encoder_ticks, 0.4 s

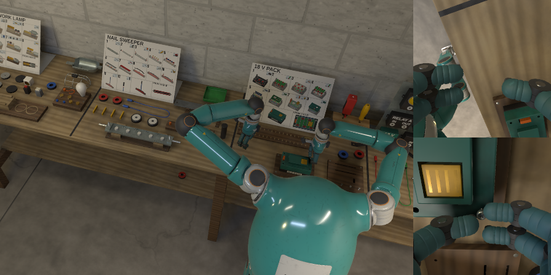R joints 101 44 -69 111 -89 93 -95, 412 -35 71, 0 0 -100, 100 6 0, 3, tips 0 -12 130, 12 10 131, -12 7 130. L joints 135 99 -99 132 -66 87 36, 343 282 173, 0 0 -100, 93 -37 0, 33, tips 0 26 129, 12 -24 131, -12 -24 131. Torso joints 438. Base. Camera -786 299 1485, 64 10 -76, 22 -97 6
3203,2552,1265,3310,1041,3102,965,3,0,-12,130,12,10,131,-12,7,130,3588,3176,916,3555,1294,3033,2458,33,0,26,129,12,-24,131,-12,-24,131,438,0,0,2048

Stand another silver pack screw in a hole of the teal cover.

3203,2552,1265,3310,1041,3102,965,13,0,-16,129,12,14,130,-12,14,130,3588,3176,916,3555,1294,3033,2458,34,0,26,129,12,-24,131,-12,-24,131,438,0,0,2048
